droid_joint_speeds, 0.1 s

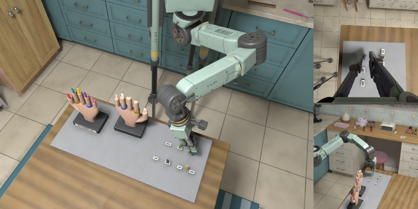R joints -38 113 88 100 86 100 -127, 753 -44 90, 18 33 -93, 91 -40 4, 18. Torso joints 618. Camera 1144 -201 919, -57 4 -82, 6 100 1

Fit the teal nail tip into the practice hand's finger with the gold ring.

[0.04, -0.01, 0.11, -0.08, 0.07, 0.04, 0.09, 0.85, 0.000]
